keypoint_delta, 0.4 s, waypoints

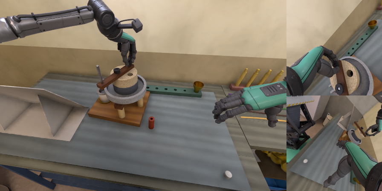R 290 322 221, 0 100 0, -99 0 13, 96, tips 15 -27 114, 21 120 115, 4 120 116, -13 121 113, -28 117 92. L -65 271 506, -1 100 0, -40 0 -92, 19, tips 16 -28 124, 24 -62 125, 7 -63 125, -10 -43 56, -22 -42 51. Base. Head 8 38. Camera 538, -1 68 73, 100 1 0

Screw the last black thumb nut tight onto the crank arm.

R500500500500501499500501499t500499499i500500500m500500500r500500500l500501500 L498501502493500527508500473t500491497i499506498m500506498r500500500l501501500 B500500500 E499499
